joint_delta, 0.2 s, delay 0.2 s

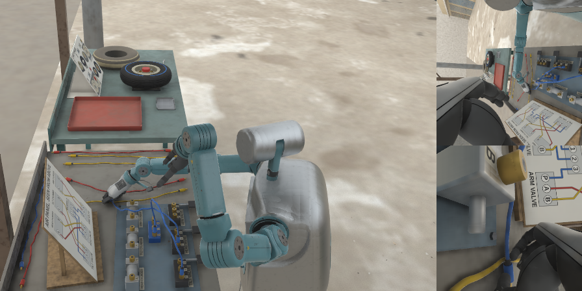R joints 70 28 -55 49 62 -40 -52, 742 -293 844, 43 -33 -84, 61 79 1, 13, tips 17 27 107, 18 66 107, 7 44 74. L joints 149 54 -70 83 125 -102 -49, 387 276 1392, 58 5 -81, 0 100 6, 96, tips 15 12 123, 21 -106 124, 4 -106 125. Torso joints 264. Base. Camera 145 1435 2153, 8 -87 -49, -99 -12 7

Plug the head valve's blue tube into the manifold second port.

R503483503458513514470501t500500500i500501501m500500500 L499498499498499501499500 B500500500
